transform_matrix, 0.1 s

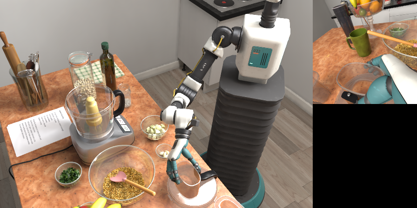R 639 -210 103, 48 60 -64, 76 -65 -5, 86, tips 15 -5 125, 21 97 127, 4 94 125, -13 93 122, -28 93 108. Camera 1325 -145 1094, -71 -20 -68, -27 96 0
matrix: 0.446 0.756 0.479 0.639 0.462 -0.653 0.600 -0.210 0.766 -0.046 -0.641 0.103; gripper: 0.086; thumb: 0.015 -0.005 0.125; index: 0.021 0.097 0.127; middle: 0.004 0.094 0.125; ring: -0.013 0.093 0.122; little: -0.028 0.093 0.108

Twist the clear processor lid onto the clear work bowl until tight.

matrix: 0.449 0.755 0.478 0.639 0.461 -0.654 0.600 -0.212 0.766 -0.048 -0.641 0.112; gripper: 0.070; thumb: 0.016 0.039 0.125; index: 0.020 0.079 0.129; middle: 0.004 0.075 0.123; ring: -0.013 0.088 0.122
